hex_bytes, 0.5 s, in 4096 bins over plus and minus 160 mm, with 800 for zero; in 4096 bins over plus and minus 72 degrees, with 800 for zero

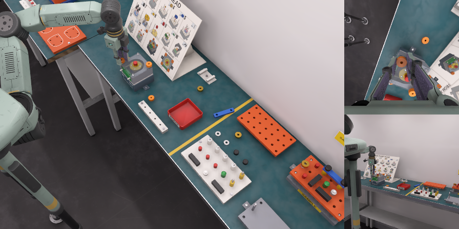R -239 1024 968, 0 100 0, 48 0 88, 23. Base. Camera 1144, -2 83 56, 100 3 0

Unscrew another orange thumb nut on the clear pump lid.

800800800800800800AEB800800800
